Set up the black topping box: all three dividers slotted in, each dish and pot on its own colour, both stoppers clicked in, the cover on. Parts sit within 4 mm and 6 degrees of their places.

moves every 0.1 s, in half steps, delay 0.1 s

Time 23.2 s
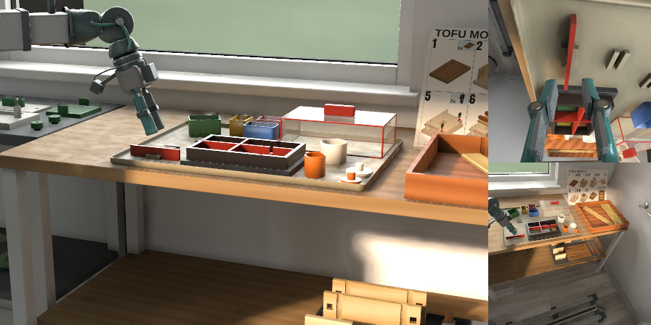C515 R449599679536593488529501596030e406546676

R482504506502518496500
R492502503
hold
hold
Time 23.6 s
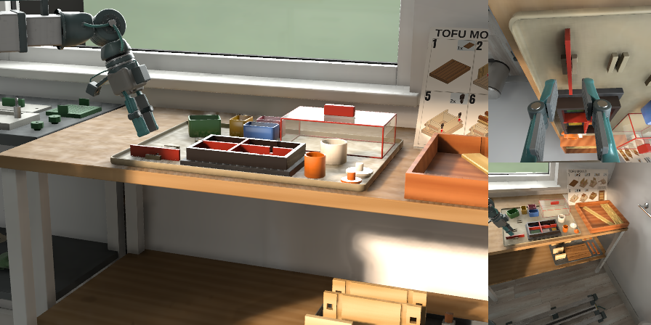C515 R446599680536592485537500593030e403547677

hold
R500508500
R500520500
R500536500
R500546500
R500546498
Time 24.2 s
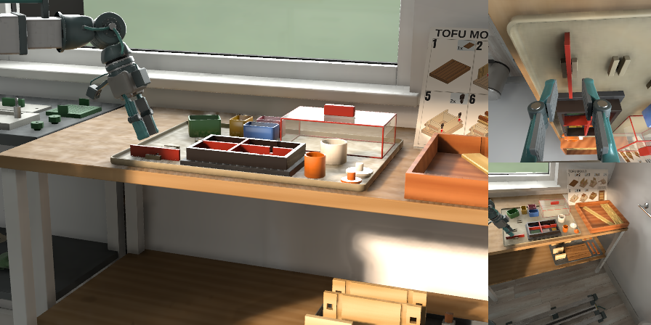C515 R446603680536592486537500593030e404551677

R500538500500500500470
hold
R500512500
hold
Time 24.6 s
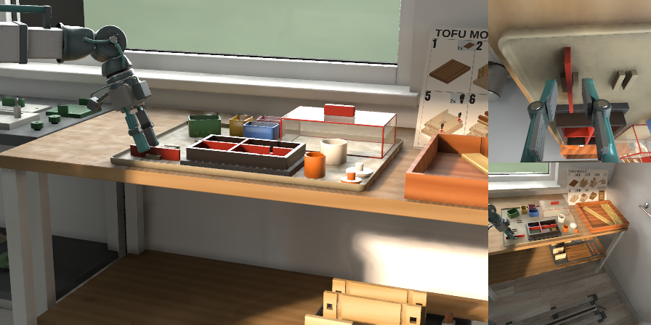C515 R446609680536592485537500593025e404554677

hold
hold
R500498500
R500490500
